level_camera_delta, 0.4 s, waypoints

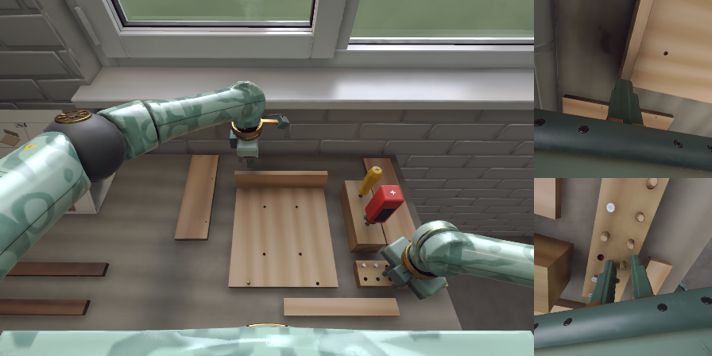R 300 620 142, 1 100 0, 50 0 -87, 20. L -44 534 424, 0 100 1, 0 1 -100, 0. Base. Head 0 55. Camera 664, 0 82 57, 100 0 0

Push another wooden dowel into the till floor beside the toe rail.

R500499500500500500480 L500500500 B500500500 E500500
